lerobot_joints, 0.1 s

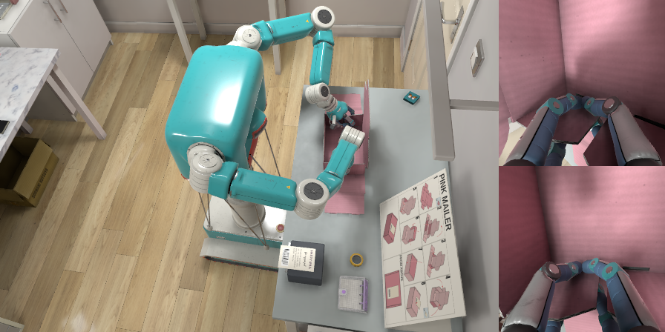R joints 80 22 -80 82 -90 82 -64, 420 -20 826, -16 1 -99, 74 -67 -13, 4, tips 0 -8 123, 9 0 123, 0 9 122, -11 0 123. L joints 67 55 -89 127 -155 78 -31, 451 203 825, 63 2 -77, -51 -74 -44, 2, tips 0 6 122, 6 0 122, 0 -9 123, -8 0 122. Torso joints 415. Base. Camera 425 -821 2160, -21 49 -85, 97 21 -12
{"right_j1.pos": 80.0, "right_j2.pos": 22.0, "right_j3.pos": -80.0, "right_j4.pos": 81.7, "right_j5.pos": -89.7, "right_j6.pos": 82.1, "right_j7.pos": -64.1, "right_grip.pos": 3, "right_thumb_x.pos": 0.0, "right_thumb_y.pos": -8.1, "right_thumb_z.pos": 122.9, "right_index_x.pos": 9.1, "right_index_y.pos": 0.0, "right_index_z.pos": 123.5, "right_middle_x.pos": 0.0, "right_middle_y.pos": 9.1, "right_middle_z.pos": 122.3, "right_ring_x.pos": -11.4, "right_ring_y.pos": 0.0, "right_ring_z.pos": 122.6, "left_j1.pos": 67.0, "left_j2.pos": 54.9, "left_j3.pos": -89.5, "left_j4.pos": 127.1, "left_j5.pos": -154.8, "left_j6.pos": 78.0, "left_j7.pos": -31.4, "left_grip.pos": 1, "left_thumb_x.pos": 0.0, "left_thumb_y.pos": 6.4, "left_thumb_z.pos": 122.0, "left_index_x.pos": 6.2, "left_index_y.pos": 0.0, "left_index_z.pos": 122.4, "left_middle_x.pos": 0.0, "left_middle_y.pos": -8.8, "left_middle_z.pos": 122.6, "left_ring_x.pos": -7.6, "left_ring_y.pos": 0.0, "left_ring_z.pos": 122.3, "t1.pos": 414.9, "forward.pos": 0.0, "left.pos": 0.0, "turn_left.pos": 0.0}

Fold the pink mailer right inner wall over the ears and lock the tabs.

{"right_j1.pos": 79.9, "right_j2.pos": 21.9, "right_j3.pos": -80.3, "right_j4.pos": 81.8, "right_j5.pos": -90.4, "right_j6.pos": 81.8, "right_j7.pos": -63.7, "right_grip.pos": 8, "right_thumb_x.pos": 0.0, "right_thumb_y.pos": -11.1, "right_thumb_z.pos": 122.9, "right_index_x.pos": 12.1, "right_index_y.pos": 0.0, "right_index_z.pos": 123.5, "right_middle_x.pos": 0.0, "right_middle_y.pos": 13.1, "right_middle_z.pos": 122.3, "right_ring_x.pos": -14.4, "right_ring_y.pos": 0.0, "right_ring_z.pos": 122.6, "left_j1.pos": 65.6, "left_j2.pos": 54.0, "left_j3.pos": -90.8, "left_j4.pos": 127.1, "left_j5.pos": -160.1, "left_j6.pos": 78.7, "left_j7.pos": -30.2, "left_grip.pos": 0, "left_thumb_x.pos": 0.0, "left_thumb_y.pos": -23.2, "left_thumb_z.pos": 94.4, "left_index_x.pos": -32.6, "left_index_y.pos": 0.0, "left_index_z.pos": 77.5, "left_middle_x.pos": 0.0, "left_middle_y.pos": 30.1, "left_middle_z.pos": 78.7, "left_ring_x.pos": 31.4, "left_ring_y.pos": 0.0, "left_ring_z.pos": 78.3, "t1.pos": 414.5, "forward.pos": -0.1, "left.pos": 0.0, "turn_left.pos": 0.0}
